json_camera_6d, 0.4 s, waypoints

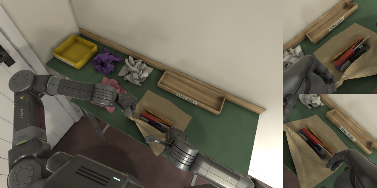R 111 211 701, -15 59 79, 33 -72 61, 44, tips 15 18 125, 24 76 125, 7 77 126, -10 40 66, -21 39 59. L -53 91 762, -1 69 72, -67 53 -51, 0, tips 14 -38 125, 23 -48 125, 6 -49 126, -10 -43 56, -22 -42 51. Base. Camera 775, 4 -52 -85
{"right": {"position": [0.111, 0.211, 0.701], "rotation": [-0.933, -0.348, 0.090, 0.329, -0.725, 0.606], "gripper": 0.044, "thumb": [0.015, 0.018, 0.125], "index": [0.024, 0.076, 0.125], "middle": [0.007, 0.077, 0.126], "ring": [-0.010, 0.040, 0.066], "little": [-0.021, 0.039, 0.059]}, "left": {"position": [-0.053, 0.091, 0.762], "rotation": [0.739, 0.491, -0.462, -0.674, 0.530, -0.514], "gripper": 0.000, "thumb": [0.014, -0.038, 0.125], "index": [0.023, -0.048, 0.125], "middle": [0.006, -0.049, 0.126], "ring": [-0.010, -0.043, 0.056], "little": [-0.022, -0.042, 0.051]}, "base": [0.000, 0.000, 0.000]}

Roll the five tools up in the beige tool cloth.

{"right": {"position": [0.110, 0.211, 0.701], "rotation": [-0.933, -0.348, 0.090, 0.329, -0.725, 0.605], "gripper": 0.044, "thumb": [0.015, 0.018, 0.125], "index": [0.024, 0.076, 0.125], "middle": [0.007, 0.077, 0.126], "ring": [-0.010, 0.040, 0.066], "little": [-0.022, 0.039, 0.059]}, "left": {"position": [-0.049, 0.085, 0.761], "rotation": [0.738, 0.489, -0.464, -0.674, 0.530, -0.514], "gripper": 0.000, "thumb": [0.016, -0.054, 0.120], "index": [0.022, -0.043, 0.123], "middle": [0.005, -0.041, 0.122], "ring": [-0.010, -0.043, 0.056], "little": [-0.021, -0.042, 0.051]}, "base": [0.000, 0.001, 0.000]}
